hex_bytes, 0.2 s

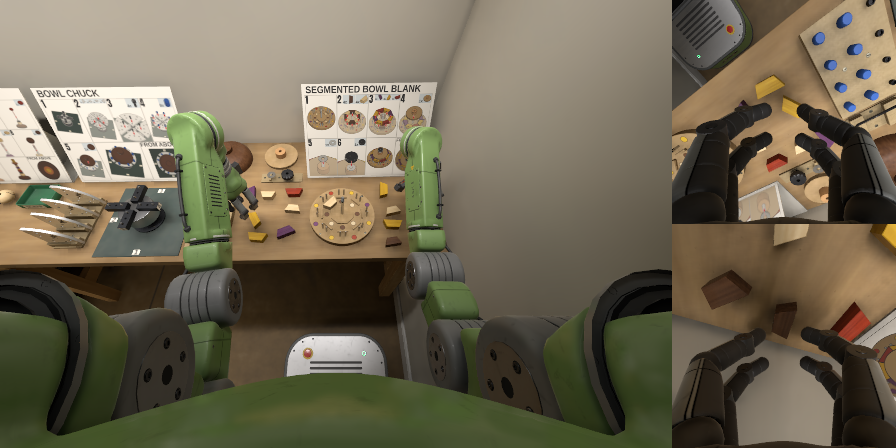R 292 653 486, 36 93 12, -40 4 91, 36, tips 18 -26 147, 18 26 146, -18 26 146, -18 -26 146. L -265 577 382, 0 100 0, -83 0 56, 26, tips 18 21 147, 18 -21 146, -18 -21 147, -18 21 146. Base. Head 0 60. Camera 712, 0 87 49, 100 0 0

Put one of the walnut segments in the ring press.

86180E8CC8177E7816B66800800800800800800800800800800800800800800800800800800CC4800800800800800800800800800800800800800800800800800
